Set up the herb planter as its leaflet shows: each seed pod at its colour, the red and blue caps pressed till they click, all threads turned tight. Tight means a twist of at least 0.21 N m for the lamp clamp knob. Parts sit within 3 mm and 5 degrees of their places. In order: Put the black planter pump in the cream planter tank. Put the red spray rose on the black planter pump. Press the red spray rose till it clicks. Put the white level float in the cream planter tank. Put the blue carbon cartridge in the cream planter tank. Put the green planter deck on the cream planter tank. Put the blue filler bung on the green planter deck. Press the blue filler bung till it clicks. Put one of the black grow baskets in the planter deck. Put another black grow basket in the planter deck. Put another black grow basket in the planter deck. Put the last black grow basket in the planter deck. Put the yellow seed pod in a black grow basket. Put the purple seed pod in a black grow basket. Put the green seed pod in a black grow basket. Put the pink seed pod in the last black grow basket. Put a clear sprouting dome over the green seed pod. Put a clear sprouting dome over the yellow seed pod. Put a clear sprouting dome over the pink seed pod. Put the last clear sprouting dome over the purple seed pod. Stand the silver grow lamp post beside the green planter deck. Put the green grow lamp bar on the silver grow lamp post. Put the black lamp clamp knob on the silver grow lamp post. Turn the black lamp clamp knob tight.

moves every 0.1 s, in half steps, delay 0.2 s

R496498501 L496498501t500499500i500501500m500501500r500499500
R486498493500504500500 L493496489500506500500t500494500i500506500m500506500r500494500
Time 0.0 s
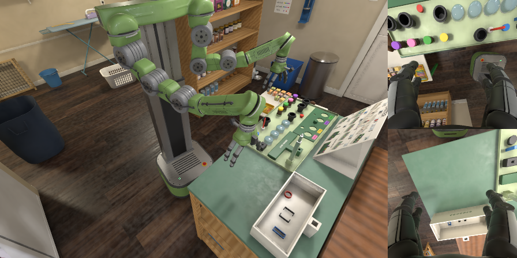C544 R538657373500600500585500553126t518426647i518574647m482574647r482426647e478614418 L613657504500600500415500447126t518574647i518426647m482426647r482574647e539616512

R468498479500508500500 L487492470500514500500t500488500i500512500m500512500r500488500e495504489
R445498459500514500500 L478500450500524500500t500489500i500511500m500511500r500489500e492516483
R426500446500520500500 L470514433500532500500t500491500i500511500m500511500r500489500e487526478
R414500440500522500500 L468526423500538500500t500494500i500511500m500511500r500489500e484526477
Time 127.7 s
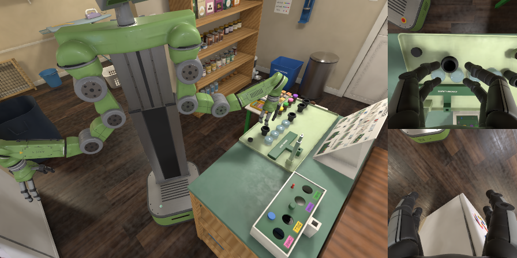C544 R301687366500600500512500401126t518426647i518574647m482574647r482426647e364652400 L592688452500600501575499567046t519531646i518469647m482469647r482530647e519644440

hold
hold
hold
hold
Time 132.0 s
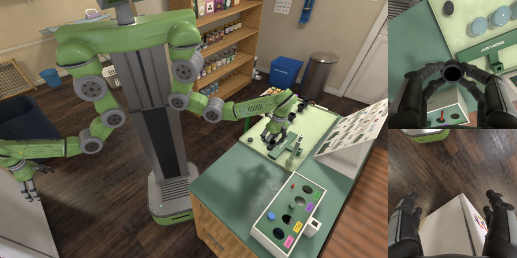C544 R301687366500600500512500401126t518426647i518574647m482574647r482426647e364652400 L580677396500600501597499524027t519522646i518478646m482479647r482522647e513638425

L477488394498524500500
L477488394498524500500
L477488394498524500500
L477486394498524500500
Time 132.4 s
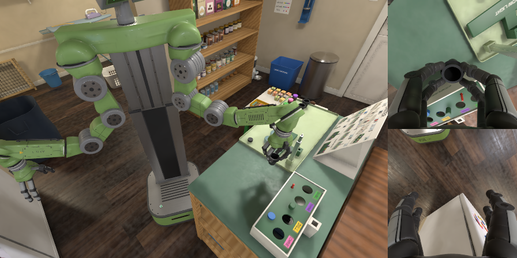C544 R301687366500600500512500401126t518426647i518574647m482574647r482426647e364652400 L576675375500600501600500508027t519522646i518478646m482479647r482522647e515636415

L477486394498526500500
L478488396498526500500
L477488394498524499500
L477486394498524499500
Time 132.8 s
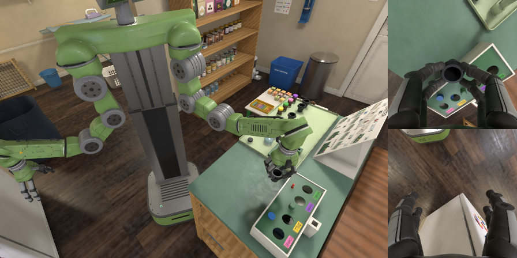C544 R301687366500600500512500401126t518426647i518574647m482574647r482426647e364652400 L571672351500600501599501489027t519522646i518478646m482479647r482522647e519632403

L477484394498524500500
L479486394496524501500
L479488394496524499500
L480494398498524499500
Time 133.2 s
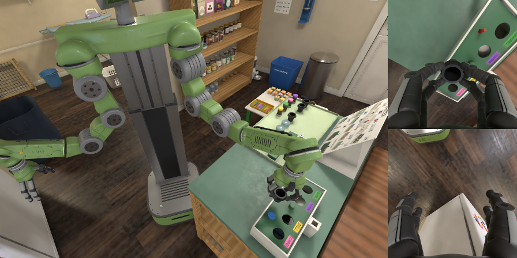C544 R301687366500600500512500401126t518426647i518574647m482574647r482426647e364652400 L566670328499600501596501471027t519522646i518478646m482479647r482522647e522626387

Re500502500 L480510408498522499500e502454438
L484526424496520499500e501466451
L491536455496514499500e501496471
L498534484
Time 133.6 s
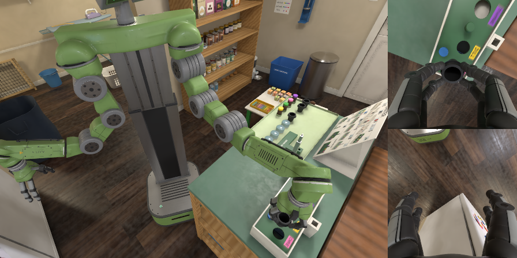C544 R301687366500600500512500401126t518426647i518574647m482574647r482426647e364652400 L561672307500600502590501456027t519522646i518478647m482479647r482522647e523617373

L504520499
L503506503
hold
hold
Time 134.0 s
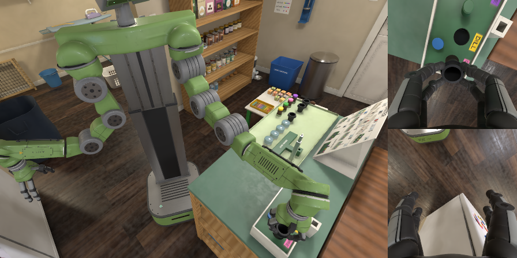C544 R301687366500600500512500401126t518426647i518574647m482574647r482426647e364652400 L561677305500600501588500453027t519522646i518478647m482479647r482522647e523618371

hold
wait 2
L501498504
L501500504
L501506506
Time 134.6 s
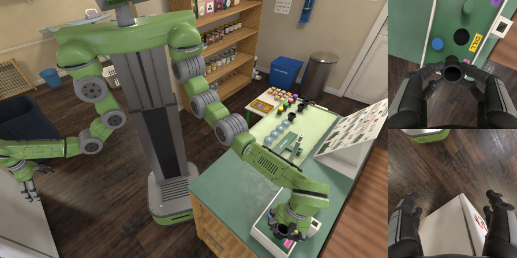C544 R301687366500600500512500401126t518426647i518574647m482574647r482426647e364652400 L561677305500600500588500453027t519522646i518478647m482479647r482522647e523619372

L499514506
L499522506
L499528504
L500538502
